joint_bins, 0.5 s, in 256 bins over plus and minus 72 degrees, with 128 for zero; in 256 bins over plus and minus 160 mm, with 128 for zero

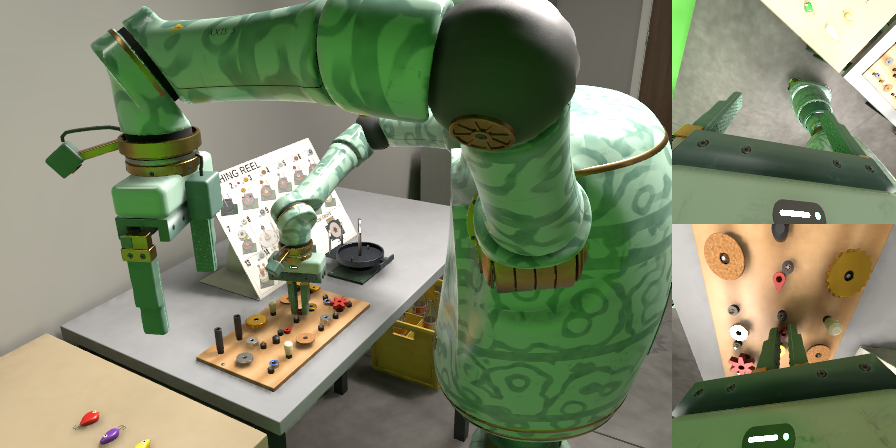R joints 88 44 -111 105 -125 78 -45, 434 -217 32, 0 0 -100, 100 -6 0, 12. L joints -3 132 18 105 164 -103 55, 391 372 400, 0 0 -100, 0 -100 0, 110. Torso joints 364. Base. Camera 148 848 670, 17 -91 -38, -98 -17 -4

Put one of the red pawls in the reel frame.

133 136 130 136 128 134 151 17 128 128 128 128 128 128 128 255 128 128 128 128
